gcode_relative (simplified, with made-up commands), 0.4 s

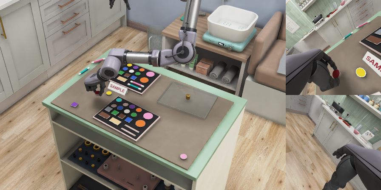R 544 -327 104, 0 0 -100, 100 0 0, 96, tips 15 -12 123, 26 105 124, 5 106 125, -16 106 122, -40 102 103. L 440 465 65, 0 1 -100, -96 30 0, 13, tips 14 -26 124, 22 -63 126, 5 -44 66, -12 -41 58, -27 -38 54. Base. Camera -82 1749 1222, 17 -74 -65, -97 -23 0

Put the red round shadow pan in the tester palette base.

T2 G91 G1 X-64.9 Y23.5 Z-1.9 A-0.2 B0.1 C-16.2 S0.0
